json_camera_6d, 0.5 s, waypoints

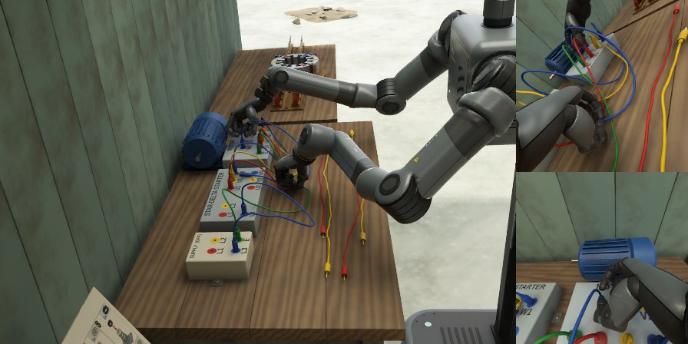R -50 -105 1763, -4 98 -20, -92 5 40, 4, tips 17 32 107, 25 61 109, 6 44 75, -13 40 67. L 103 45 1634, 9 87 49, 71 29 -64, 0, tips 18 -44 107, 25 -56 108, 6 -44 73, -13 -41 65. Base. Camera 814, -10 -88 -47
{"right": {"position": [-0.050, -0.105, 1.763], "rotation": [-0.401, -0.199, -0.894, -0.915, 0.046, 0.400], "gripper": 0.004, "thumb": [0.017, 0.032, 0.107], "index": [0.025, 0.061, 0.109], "middle": [0.006, 0.044, 0.075], "ring": [-0.013, 0.040, 0.067]}, "left": {"position": [0.103, 0.045, 1.634], "rotation": [0.694, -0.406, 0.594, 0.715, 0.291, -0.636], "gripper": 0.000, "thumb": [0.018, -0.044, 0.107], "index": [0.025, -0.056, 0.108], "middle": [0.006, -0.044, 0.073], "ring": [-0.013, -0.041, 0.065]}, "base": [0.000, 0.000, 0.000]}

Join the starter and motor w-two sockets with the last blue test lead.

{"right": {"position": [-0.050, -0.105, 1.763], "rotation": [-0.400, -0.199, -0.895, -0.916, 0.046, 0.400], "gripper": 0.004, "thumb": [0.017, 0.031, 0.108], "index": [0.026, 0.061, 0.109], "middle": [0.006, 0.044, 0.074], "ring": [-0.013, 0.040, 0.066]}, "left": {"position": [0.100, 0.022, 1.621], "rotation": [0.694, -0.406, 0.595, 0.715, 0.289, -0.637], "gripper": 0.000, "thumb": [0.019, -0.050, 0.104], "index": [0.024, -0.050, 0.105], "middle": [0.006, -0.044, 0.067], "ring": [-0.013, -0.041, 0.060]}, "base": [0.000, 0.000, 0.000]}
